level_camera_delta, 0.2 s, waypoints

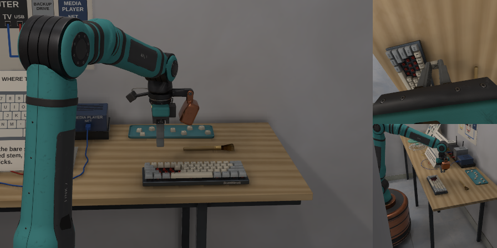R -68 642 1707, 0 100 0, -8 0 100, 17. Base. Camera 1486, 0 33 95, 100 -1 0

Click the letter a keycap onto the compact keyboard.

R502512430499500500495 B500500500
